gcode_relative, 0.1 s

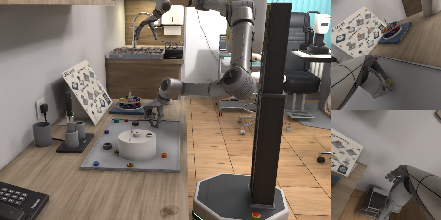R 634 -296 380, 0 0 -100, 100 -8 0, 104, tips 9 -10 133, 25 112 135, 7 113 135, -11 113 131. L 451 300 26, 0 0 -100, -90 43 0, 6, tips 16 -34 134, 17 -66 135, 7 -47 77, -11 -43 68. Base. Camera 118 1794 574, 18 -94 -30, -98 -19 1

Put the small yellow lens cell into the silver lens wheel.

T2 G91 G1 X1.7 Y-1.4 Z8.7 A0.0 B0.0 C0.0 S0.0
T2 M100 (middle) 0.0 0.0 -1.2
T2 M100 (ring) 0.0 0.0 -1.0
